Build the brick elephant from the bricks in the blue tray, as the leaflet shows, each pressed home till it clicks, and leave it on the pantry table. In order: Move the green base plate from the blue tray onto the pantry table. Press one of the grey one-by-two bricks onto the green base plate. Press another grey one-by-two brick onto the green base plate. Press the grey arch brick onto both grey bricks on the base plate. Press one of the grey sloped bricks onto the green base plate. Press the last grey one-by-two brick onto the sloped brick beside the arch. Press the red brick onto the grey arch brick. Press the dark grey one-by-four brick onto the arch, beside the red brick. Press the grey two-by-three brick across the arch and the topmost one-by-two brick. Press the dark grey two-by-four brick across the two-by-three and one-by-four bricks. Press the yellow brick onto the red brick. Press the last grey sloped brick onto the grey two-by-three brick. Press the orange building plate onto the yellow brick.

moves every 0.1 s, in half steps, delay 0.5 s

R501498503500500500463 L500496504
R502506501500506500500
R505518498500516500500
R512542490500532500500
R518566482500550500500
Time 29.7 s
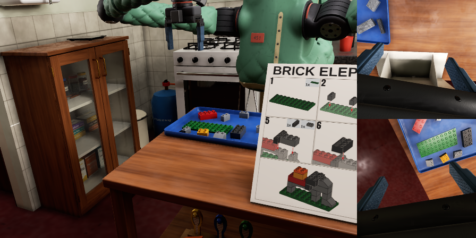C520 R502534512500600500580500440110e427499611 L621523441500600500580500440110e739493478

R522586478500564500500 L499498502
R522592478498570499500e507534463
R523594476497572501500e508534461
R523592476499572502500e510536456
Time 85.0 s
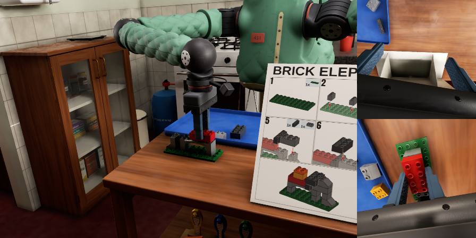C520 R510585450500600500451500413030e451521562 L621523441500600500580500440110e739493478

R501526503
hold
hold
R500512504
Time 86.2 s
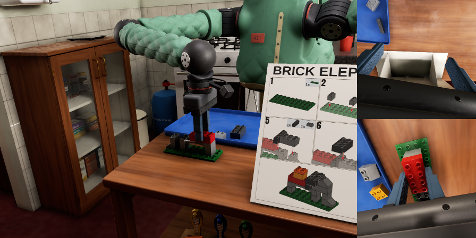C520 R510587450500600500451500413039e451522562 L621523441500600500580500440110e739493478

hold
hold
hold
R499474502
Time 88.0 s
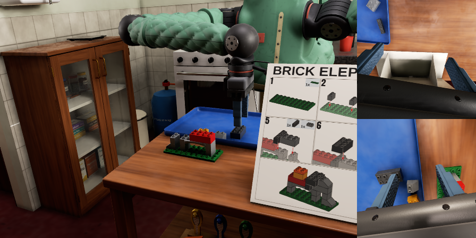C520 R541580458499600500460500408066e458518554 L621523441500600500580500440110e739493478

R588522485500492500500
R567516486498492499500
R542508492
R521504499
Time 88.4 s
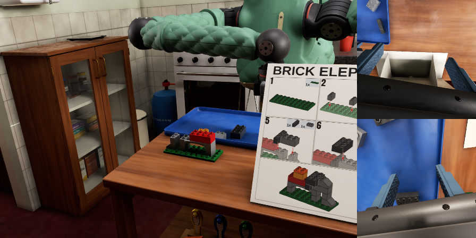C520 R561584458500600500467500406066e469520545 L621523441500600500580500440110e739492478

hold
R501498503
hold
hold
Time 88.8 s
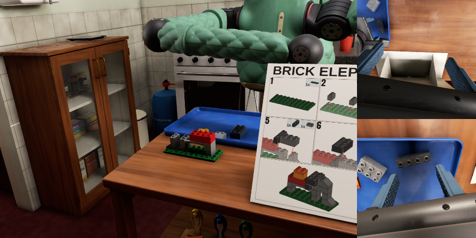C520 R578588456499600500472500404066e482522535 L621523441500600500580500440110e739492478

hold
R498508504
R500520504
R500518504
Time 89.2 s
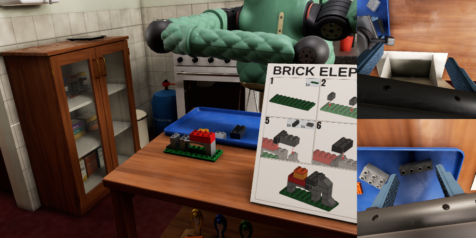C520 R582590455500600500473500404066e484523534 L621523441500600500580500440110e739492478

R501506503
R499498502
R499498502500498500478
hold
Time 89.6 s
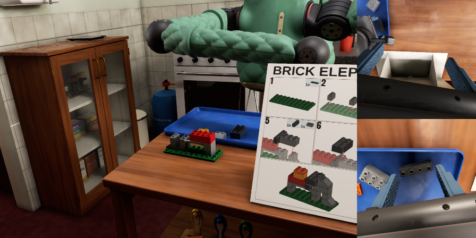C520 R582590455500600500473500404066e484523534 L621523441500600500580500440110e739492478

R500498504500500500500
hold
hold
R499496502
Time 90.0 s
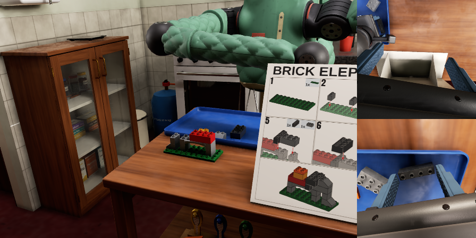C520 R582593455500600500473500404066e484525534 L621523441500600500580500440110e739492478

hold
hold
hold
hold
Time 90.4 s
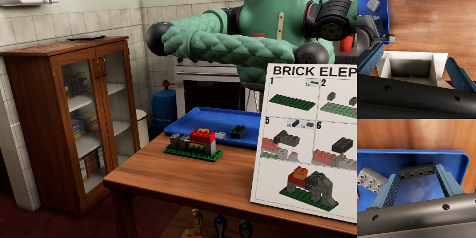C520 R582594455500600500473500404066e484525534 L621523441500600500580500440110e739492478

R499468502
R495442502
R470436503500502500500
R439452506500506500500
R408460506500508500500
